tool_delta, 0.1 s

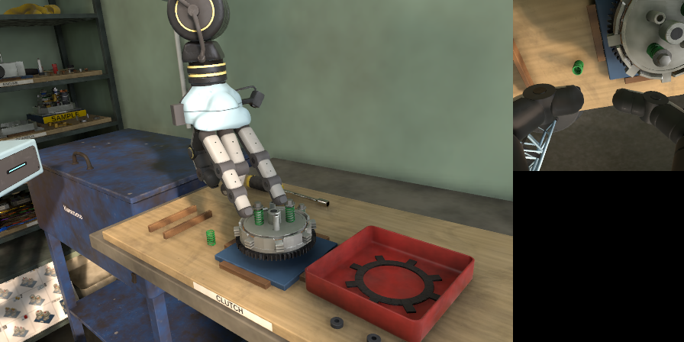R -78 239 622, 0 100 0, 56 0 -83, 25, tips 0 -26 158, 30 124 157, 0 23 161, -30 125 157. Camera 371, -2 32 95, 100 7 0

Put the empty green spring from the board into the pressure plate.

R495492515500500541501t500500500i500500500m500500500r500499501
